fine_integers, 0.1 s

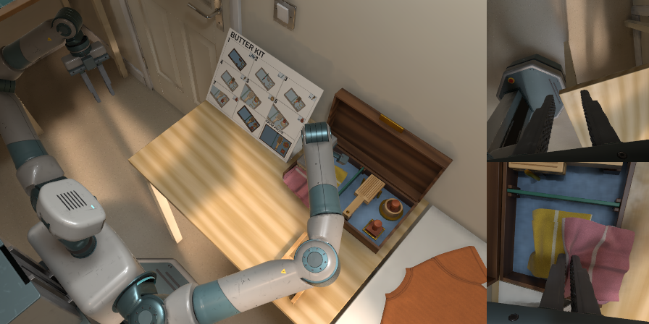R 735 -232 91, 23 0 -97, -97 -1 -23, 8. L 397 425 211, -4 -25 -97, 99 -17 0, 40. Base. Camera 98 -557 1259, 36 38 -85, 71 -71 -2
73473,-23194,9094,-21029,20917,-2447,821,39673,42494,21109,22604,19064,-2945,3962,0,0,0

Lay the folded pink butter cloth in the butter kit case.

77993,-23230,6673,-20872,20772,-2739,509,39677,42499,21106,22604,19061,-2957,3962,8,-15,-2
